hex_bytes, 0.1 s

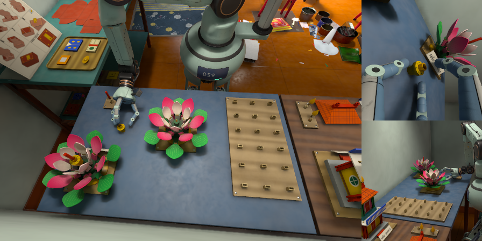R -262 622 362, -7 32 -95, -88 -47 -9, 57, tips 0 -36 147, 31 18 147, -32 18 147. Base. Camera 652, -1 86 51, 100 1 0

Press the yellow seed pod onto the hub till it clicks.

81580D7D680080080099A800800800800800800800800800800800800
